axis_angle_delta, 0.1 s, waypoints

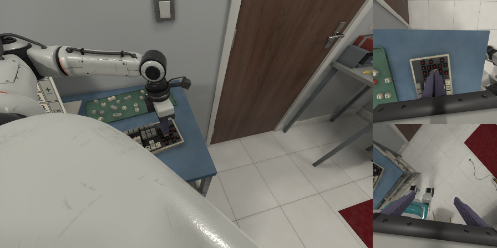R 314 -200 1265, 0 0 -100, 0 -100 0, 128. L 341 346 899, 0 0 -100, -42 -91 -1, 3. Base. Head 41 49. Camera 129 52 1338, 50 44 -75, 66 -75 0

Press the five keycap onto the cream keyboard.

right position: 0.0 0.0 0.0
left position: 0.0 0.0 -0.9; gripper: 0.6
base: 0.1 0.0 0.0
head: -0.2 -0.1
